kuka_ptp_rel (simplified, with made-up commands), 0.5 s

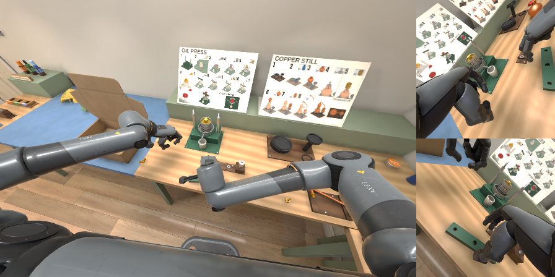R joints 59 35 -96 123 16 -85 105, 411 51 72, 0 0 -100, 99 12 0, 64, tips 16 6 124, 27 87 125, 6 87 125, -13 40 66. L joints 24 81 -45 125 65 -40 13, 512 228 123, 0 -1 -100, -76 65 0, 9, tips 17 -27 107, 25 -62 109, 6 -44 75, -13 -40 67. Torso joints 694. Base. Camera 127 9 645, 65 7 -76, 12 -99 0

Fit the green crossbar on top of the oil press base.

R: PTP_REL {A1 -2.75, A2 -1.67, A3 -2.35, A4 -4.74, A5 -3.80, A6 2.52, A7 1.33}
R: GRIP(37.5)
R: SET_thumb({thumb_x -0.2, thumb_y 13.8, thumb_z 0.1})
R: SET_index({index_x -1.4, index_y -15.1, index_z 0.1})
R: SET_middle({middle_x 0.0, middle_y -17.4, middle_z 0.1})
L: GRIP(6.8)
L: SET_thumb({thumb_x 0.1, thumb_y -1.4, thumb_z 0.1})
